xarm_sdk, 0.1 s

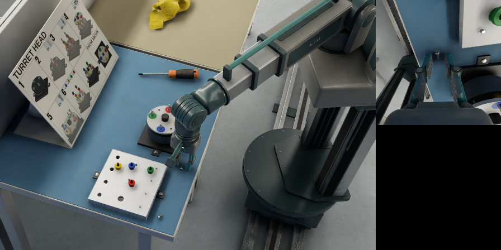R 550 335 816, 0 0 -100, 87 -50 0, 24. Camera 724 1187 2065, -13 -62 -78, -99 12 7
arm.set_servo_cartesian([550.1, 334.5, 816.4, 179.8, 0.0, 60.0])
arm.set_gripper_position(212)

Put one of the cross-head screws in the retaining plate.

arm.set_servo_cartesian([556.7, 347.2, 821.4, 179.8, 0.0, 61.5])
arm.set_gripper_position(168)
